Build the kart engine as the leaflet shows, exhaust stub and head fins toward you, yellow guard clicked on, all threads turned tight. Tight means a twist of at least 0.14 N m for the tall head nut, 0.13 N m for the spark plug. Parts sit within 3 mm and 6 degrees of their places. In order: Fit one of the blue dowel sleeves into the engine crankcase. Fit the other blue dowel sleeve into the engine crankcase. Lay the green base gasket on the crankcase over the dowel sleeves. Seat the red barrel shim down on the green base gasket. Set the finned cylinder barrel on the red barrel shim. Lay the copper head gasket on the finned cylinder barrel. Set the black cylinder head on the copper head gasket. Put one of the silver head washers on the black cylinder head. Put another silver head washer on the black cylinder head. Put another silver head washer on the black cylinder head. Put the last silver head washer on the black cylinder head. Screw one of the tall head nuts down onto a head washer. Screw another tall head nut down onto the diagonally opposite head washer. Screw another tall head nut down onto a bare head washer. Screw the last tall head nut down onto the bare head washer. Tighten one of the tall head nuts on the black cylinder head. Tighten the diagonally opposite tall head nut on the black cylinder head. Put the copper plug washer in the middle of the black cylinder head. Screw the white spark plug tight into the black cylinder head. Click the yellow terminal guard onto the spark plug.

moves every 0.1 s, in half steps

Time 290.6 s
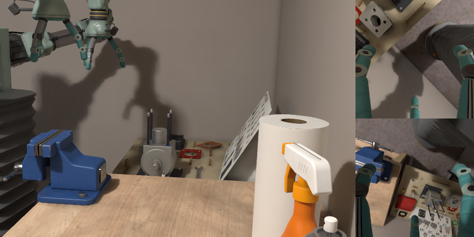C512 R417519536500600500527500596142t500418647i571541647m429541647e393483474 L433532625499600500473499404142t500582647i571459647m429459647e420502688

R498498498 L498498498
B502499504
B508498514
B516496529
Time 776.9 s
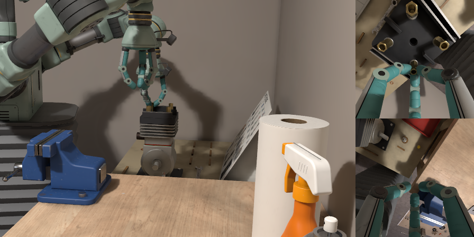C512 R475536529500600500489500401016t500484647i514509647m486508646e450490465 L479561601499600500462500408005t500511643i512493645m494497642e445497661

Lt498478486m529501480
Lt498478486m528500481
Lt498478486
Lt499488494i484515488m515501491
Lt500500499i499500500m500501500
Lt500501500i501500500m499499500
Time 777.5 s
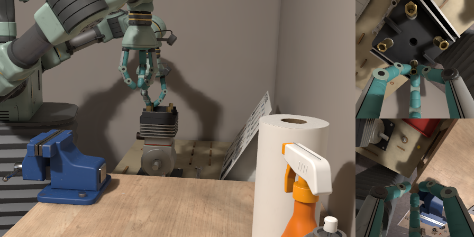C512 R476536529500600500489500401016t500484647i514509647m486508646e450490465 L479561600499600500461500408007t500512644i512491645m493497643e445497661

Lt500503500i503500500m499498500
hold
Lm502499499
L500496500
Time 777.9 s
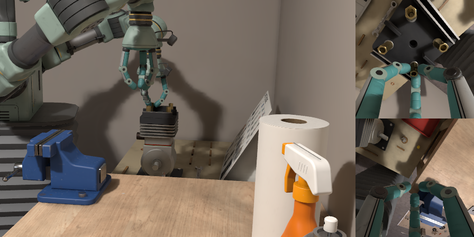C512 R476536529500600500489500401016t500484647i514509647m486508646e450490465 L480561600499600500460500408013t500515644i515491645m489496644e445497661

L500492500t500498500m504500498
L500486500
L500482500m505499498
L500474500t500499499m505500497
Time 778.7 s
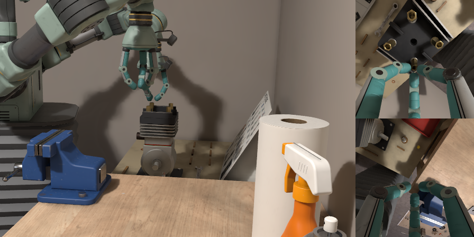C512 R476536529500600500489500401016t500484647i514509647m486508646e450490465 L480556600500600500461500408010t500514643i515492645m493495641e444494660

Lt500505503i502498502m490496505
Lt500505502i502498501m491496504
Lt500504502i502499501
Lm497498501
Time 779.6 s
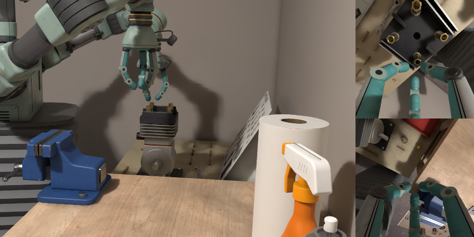C512 R476536528500600500489500401016t500484647i514509647m486508646e450490465 L479556605500600500461500408024t500520647i517490647m483490646e442494663

L480502623
L476508642500494498500
L474520651500494500500
L474534653500494500500
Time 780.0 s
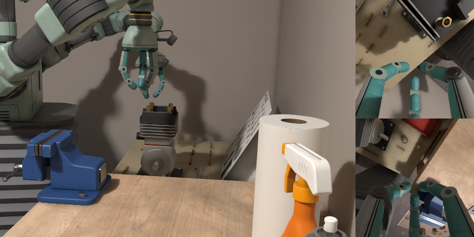C512 R476536529500600500489500401016t500484647i514509647m486508646e450490465 L476558626500600500464500407024t500520647i517490647m483490646e432496678

L475552649500494500500
L476568642500494500500
L478584632
L480598621502494500500
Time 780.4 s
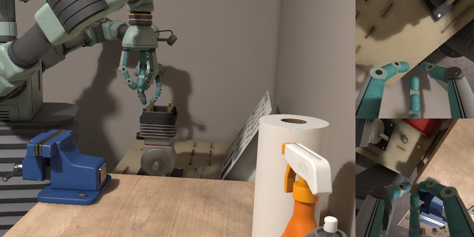C512 R476536529500600500489500401016t500484647i514509647m486508646e450490465 L473568648500600499466499406024t500520647i517490647m483490646e420504693

L481612611
L484620602502494500500
L484626596
L483628592500494500500
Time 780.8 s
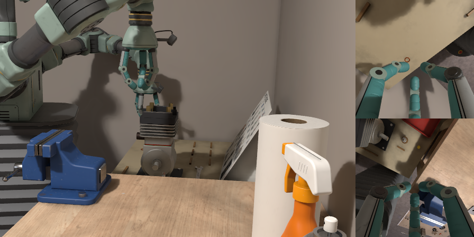C512 R476536529500600500489500401016t500484647i514509647m486508646e450490465 L471587665500600500469500405024t500520647i517490647m483490646e412515701

L484628583
L485624573500494500500
L490610556
L493590534
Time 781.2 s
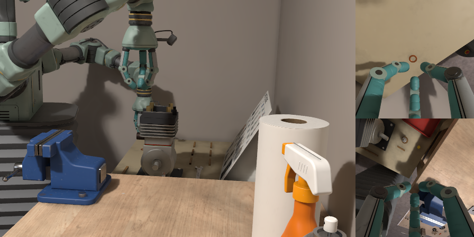C512 R476536529500600500489500401016t500484647i514509647m486508646e450490465 L469607676500600500472500404024t500520647i517490647m483490646e408525705

L496562517
L497534507502498498500
hold
L498502498
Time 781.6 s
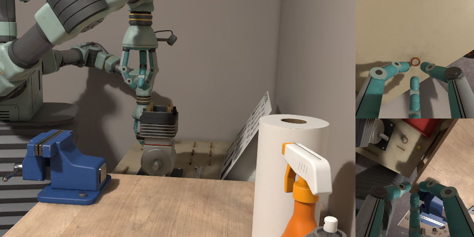C512 R476536529500600500489500401016t500484647i514509647m486508646e450490465 L468613678500600500473500404024t500520647i517490647m483490646e408529705

L498498498500500500500
hold
hold
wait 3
L499496496
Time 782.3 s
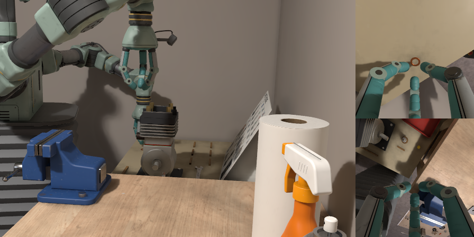C512 R476536529500600500489500401016t500484647i514509647m486508646e450490465 L468613678500600500473500404024t500520647i517490647m483490646e408529705

L501496496
hold
hold
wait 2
L498508498t500502500i502499500m498499500
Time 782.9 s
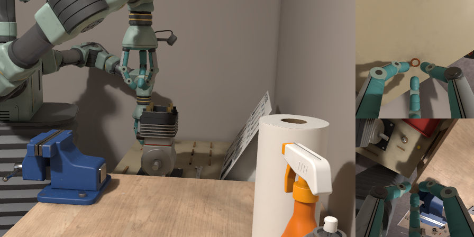C512 R476536529500600500489500401016t500484647i514509647m486508646e450490465 L469613677500600500473500404024t500520647i517490647m483490646e408529705

L497520497
L497530497i502499500
L500530498
L500526498
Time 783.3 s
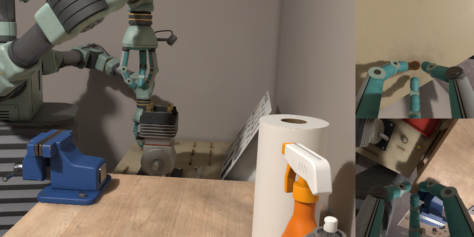C512 R476536529500600500489500401016t500484647i514509647m486508646e450490465 L469617677500600500473500404029t500522647i519489647m481489646e409531705

L500520500
L498512498
L498506498
hold
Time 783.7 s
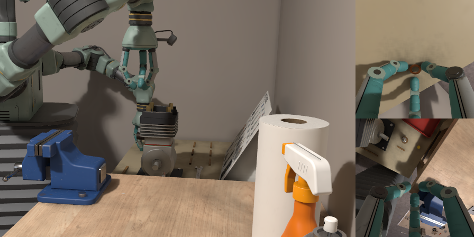C512 R476536529500600500489500401016t500484647i514509647m486508646e450490465 L469620677500600500473500404029t500522647i519489647m481489646e410533705

hold
Lt500496500i496502500m503502500
Lt500495500
Lt500495500i496503500m504502500
Lt500495500i495503500m504502500
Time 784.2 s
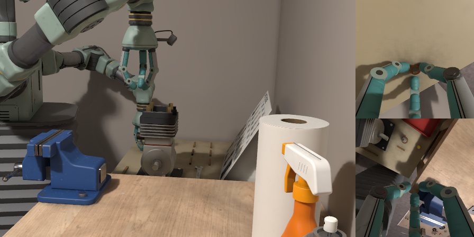C512 R476536529500600500489500401016t500484647i514509647m486508646e450490465 L469620677500600500473500404021t500518647i516491647m484491646e410533705

Lt500495500m504502500
Lt500495500i495503500m504502500
Lt500495500i495503500m504502500
Lt500495500i495503500m504503500
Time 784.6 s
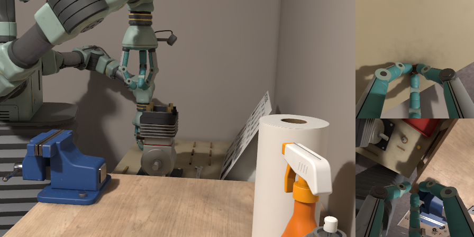C512 R476536529500600500489500401016t500484647i514509647m486508646e450490465 L469620677500600500473500404011t500512647i512494647m488493647e410533705

Lt500495500i495503500m500501500
Lt500495500
Lt500497498i495503497m505503497
Lt500494496i491505494m510505495
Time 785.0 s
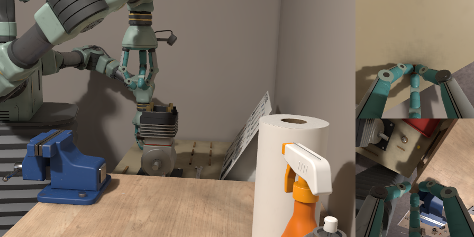C512 R476536529500600500489500401016t500484647i514509647m486508646e450490465 L469620677500600500473500404008t500509647i510494648m487493647e410533705

Lt500491494i487508492m513507493
Li488507492
hold
hold
L498480498
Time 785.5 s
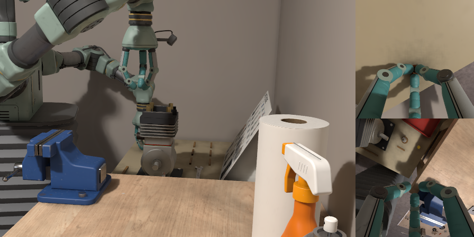C512 R476536529500600500489500401016t500484647i514509647m486508646e450490465 L469620677500600500473500404008t500510647i510494647m487493647e410533705

L499458494
L504426479500498500500
L507404456e512452491
L513392428500494500500e529446481
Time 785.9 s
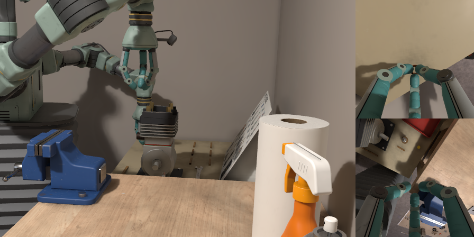C512 R476536529500600500489500401016t500484647i514509647m486508646e450490465 L469612675500600500473500404008t500510647i510494647m487493647e410529705

L516388406500494500500e545438470
L521388393500494500500e555438461
L522388387500494500500e561440454
L522388385500492500500
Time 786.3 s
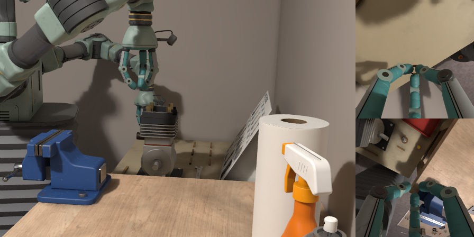C512 R476536529500600500489500401016t500484647i514509647m486508646e450490465 L473595660500600500476500403008t500510647i510494647m487493647e417519700

L520388385500492500500
L520388385500492500500
L522390385500494500500
L521392383500494500500
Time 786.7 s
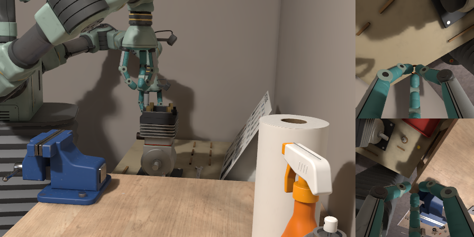C512 R476536529500600500489500401016t500484647i514509647m486508646e450490465 L476578642500600500480500402008t500510647i510494647m487493647e426510691

L523396380502494500500
L524402376502492500500
L525412370504492499500
L525424363504492499500
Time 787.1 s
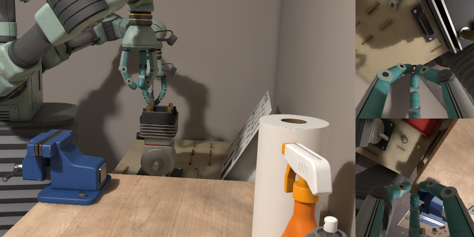C512 R476536529500600500489500401016t500484647i514509647m486508646e450490465 L481562623500600501484501401008t500510647i510494647m487492647e436500677

L526438357506492499500
L526458359506492499500
L524474368508494498500
L519488391508494498500
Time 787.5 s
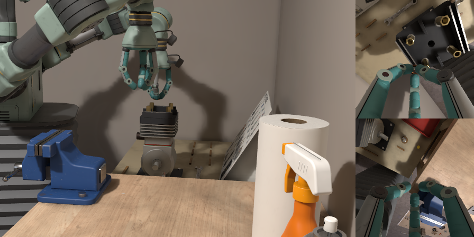C512 R476536529500600500489500401016t500484647i514509647m486508646e450490465 L485555601500600505488505401008t500510647i510494647m487492647e445493657

L514494417
L508498451
hold
hold
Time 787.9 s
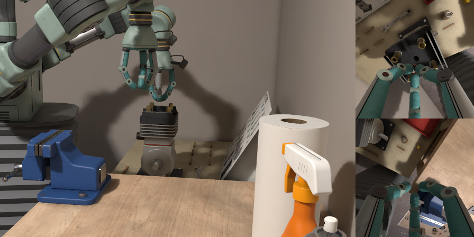C512 R476536528500600500489500401016t500484647i514509647m486508646e450490465 L487554591500600508490508401008t500510647i510494647m487492647e449492646

L498498500
hold
hold
hold
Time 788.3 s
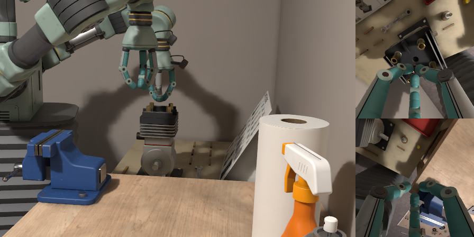C512 R476536529500600500489500401016t500484647i514509647m486508646e450490465 L487554590501600507490507401008t500510647i510494647m487492647e449492645

hold
L495500505
hold
hold
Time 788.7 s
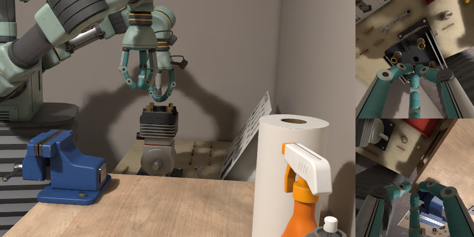C512 R476536529500600500489500401016t500484647i514509647m486508646e450490465 L487554591501600507490507401008t500510647i510494647m487492647e449493646

hold
hold
L498508502
L501522504
L501534504
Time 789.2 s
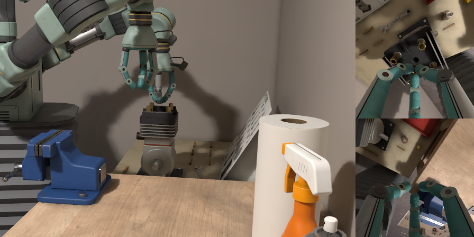C512 R476536528500600500489500401016t500484647i514509647m486508646e450490465 L487556591501600507490507401008t500510647i510494647m487492647e449493646

L501542504
L498538502
L497532503
L496526501
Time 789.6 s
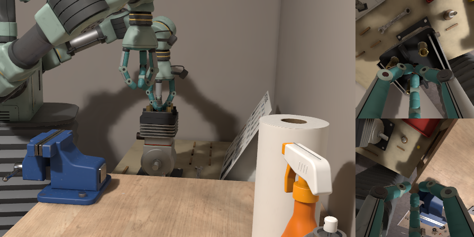C512 R476536529500600500489500401016t500484647i514509647m486508646e450490465 L488562591501600507490507401008t500510647i510494647m487492647e451497647

L498520502
L498514502
hold
hold
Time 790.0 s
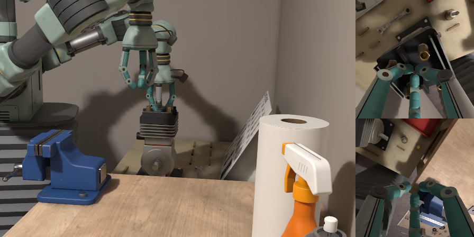C512 R476536529500600500489500401016t500484647i514509647m486508646e450490465 L488565591501600507490507401008t500509647i510494647m487492647e451499647

L496498501
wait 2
Lt500492496i489507494m512507494
Lt500498497i495503496m507504496
Lt500504500i501500499m501501499
Lt500506500i503498499m499500499
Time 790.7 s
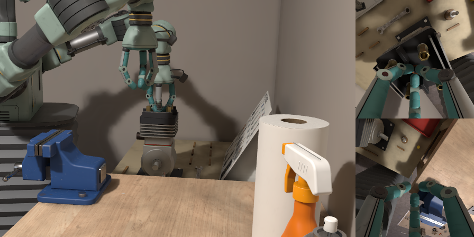C512 R476536529500600500489500401016t500484647i514509647m486508646e450490465 L488565591501600507490507401009t500511646i510495646m488493647e451499647

Lt500505501i504497500
hold
Lt500502500
hold
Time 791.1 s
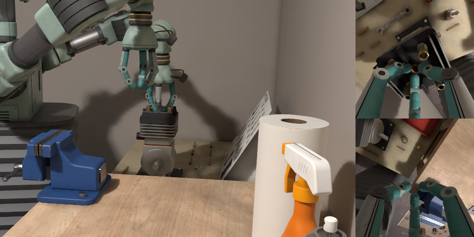C512 R476536528500600500489500401016t500484647i514509647m486508646e450490465 L488565591501600507490507401015t500516647i514492646m487493646e451499647

hold
Lt500499500i499500500
Lt500499500
hold
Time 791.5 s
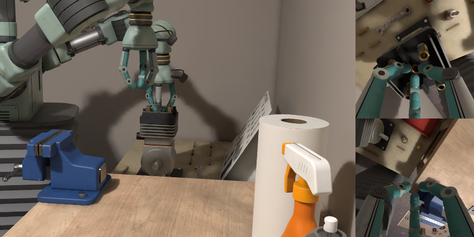C512 R476536529500600500489500401016t500484647i514509647m486508646e450490465 L488565591501600507490507401015t500516646i514492646m487492646e451499647

hold
hold
R502514510500498498500 L498478502
R508536517 L497454503
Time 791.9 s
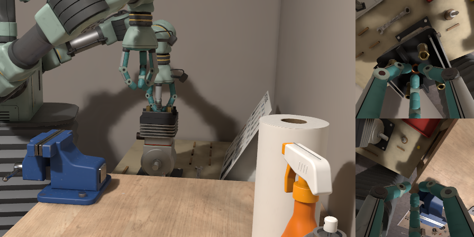C512 R476537529500600500490500401016t500484647i514509647m486508646e450490465 L488564591501600507490507401015t500515646i513493646m487492646e451499647

R517568531500494500500 L498420511500498500500
R525592540500492500500 L497400523500492500500
R531616548500490500500 L495396561498482498500
R536630553500488500500 L493406600494470499500
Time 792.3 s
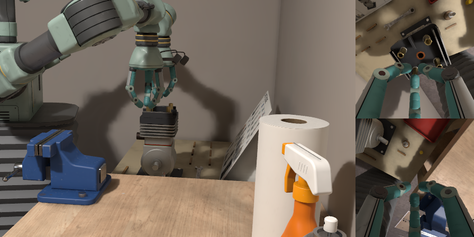C512 R480552534500600500494500400016t500484647i514509647m486508646e456496468 L488550595501600507495507400015t500515646i513492646m487492646e447491648

R538638559500488500500 L490420633492462500500
R538640561500488498500 L490430650492456500500
R540640561502488498500 L489440656494454499500
R537638557502488498500 L489450656494454499500
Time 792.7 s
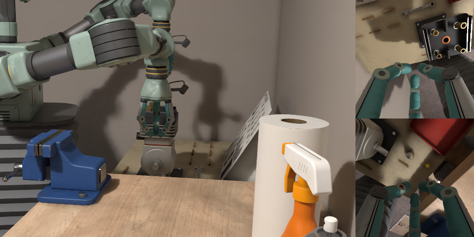C512 R487574544500600500500500400016t500484647i514509647m486508646e466508476 L487539618500600503518503402015t500515646i513492646m487492646e437486663

R534632550502488500500 L490464650496456499500
R530624543502490500500 L490476639496460499500
R521604530500492500500 L493488616498466498500
R513580520500494498500 L493496590500474500500
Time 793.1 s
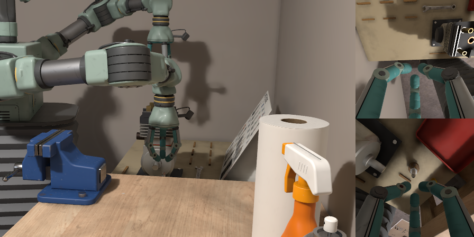C512 R492593551499600500506500400016t500484647i514509647m486508646e472520483 L486536639500600500538500408015t500515646i513492646m487492646e427486676

R504548509 L496500554
L495500526502492500500
hold
hold
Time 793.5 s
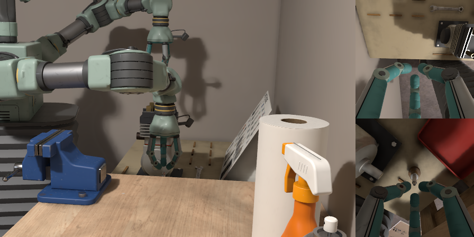C512 R492598551500600500507500400016t500484647i514509647m486508646e473524485 L485536644500600500543500410015t500515646i513492646m487492646e424487679

hold
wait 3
R498496500 L499498496
hold
hold
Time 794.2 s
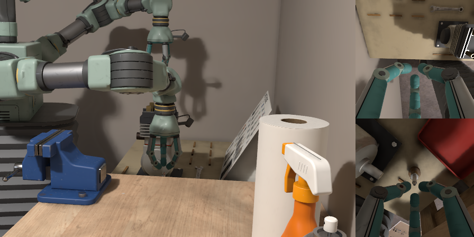C512 R492598552500600500507500400016t500484647i514509647m486508646e473524485 L485536644500600500543500410015t500515646i513492646m487492646e425487679

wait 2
R498514500t500494500i505502500m495503500
R498532498
R498548498
R498552498502498500500
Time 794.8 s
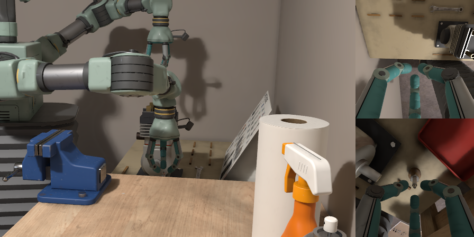C512 R492601552500600500507500400026t500478647i518510647m482510646e474526486 L485536644500600500543500410015t500515646i513492646m487492646e425487679

R498544498
R498534498
R498520498500500500500
hold
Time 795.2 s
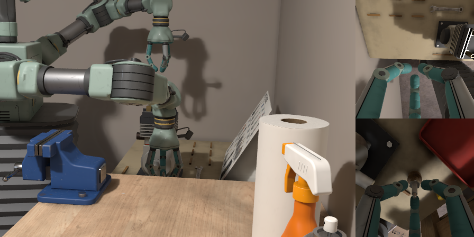C512 R492608551500600500508500400028t500478647i519511647m481511646e474530486 L485536644500600500543500410015t500515646i513492646m487492646e425487679

R498502500
hold
hold
Rt500505500i495498500m504498500
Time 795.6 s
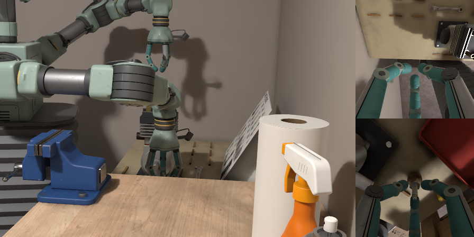C512 R492608552500600500507500400027t500478647i519511647m482511646e474531486 L485536644500600500543500410015t500515646i513492646m487492646e425487679

hold
Rt500505500i495497500m504498500
Rt500505500i495497500m504498500
Rt500505500i495497500m504498500
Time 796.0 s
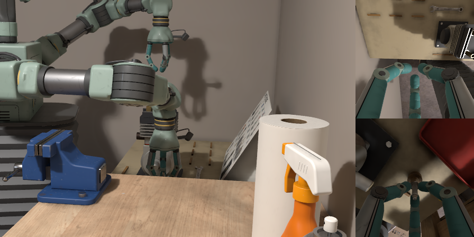C512 R492608552500600500507500400014t500485647i513507647m486508647e474531486 L485536644500600500543500410015t500515646i513492646m487492646e425487679

Rt500505500i495497500m504497500
Rt500504500m504497500
Rt500503498i495497497m504497498
Rt500508496i489493493m511494494
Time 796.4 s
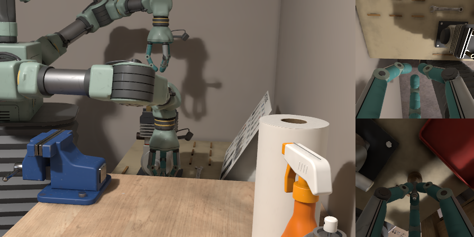C512 R492608552500600500507500400007t500488646i509505647m489506647e474531486 L485536644500600500543500410015t500515646i513492646m487492646e425487679

Rt500512493i484491489m515491490
Rm515492490
Rt500512493i484491489m516492489
Rt500514492i483490488m517491488
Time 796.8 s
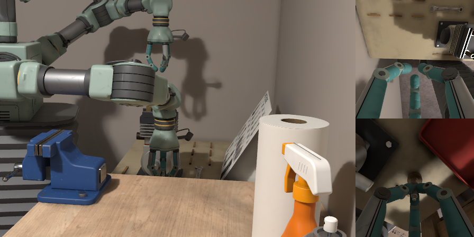C512 R492608552500600500507500400005t500490646i508505646m490506646e474531486 L485536644500600500543500410015t500515646i513492646m487492646e425487679

Rt500515492i481489487m519490487
Rt500516491i479488485m521488486
Rt500517490i478487484m521488485
R498494498
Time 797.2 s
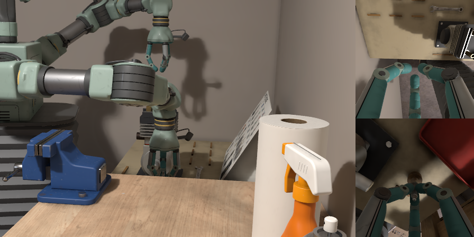C512 R492608552500600500507500400004t500490645i508505646m490505645e474531486 L485536644500600500543500410015t500515646i513492646m487492646e425487679

R498484498
R498466498i479488485
R498442500500498500500
R498416502500490500500
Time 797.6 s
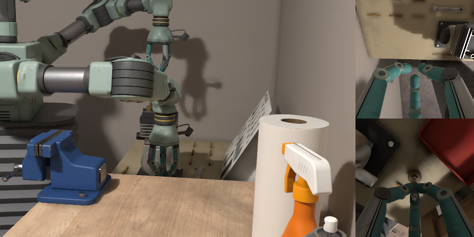C512 R492603552500600500508500400004t500490645i508505646m490505645e474528486 L485536644500600500543500410015t500515646i513492646m487492646e425487679

R498386509500470500500
R495362515500446500500
R495346522500424500500
R493338526500412500500
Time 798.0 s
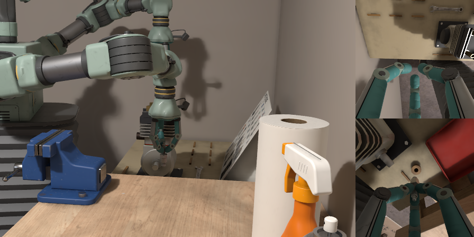C512 R492583554500600500535500406004t500490645i508505646m490505645e472516487 L485536644500600500543500410015t500515646i513492646m487492646e425487679

R494334528500406500500
R492334530500402500500
R493340543500396500500
R489352560500390500500
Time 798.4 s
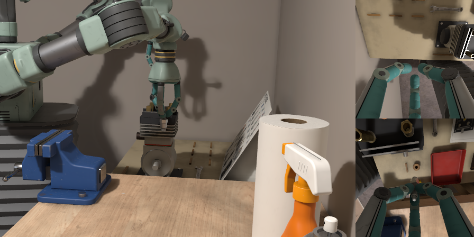C512 R491558559500600500577500437004t500490645i508505646m490505645e468498491 L485536644500600500543500410015t500515646i513492646m487492646e425487679

R487378589500384500500
R482408615500382500500
R482446631500388500500
R480476633500400500500
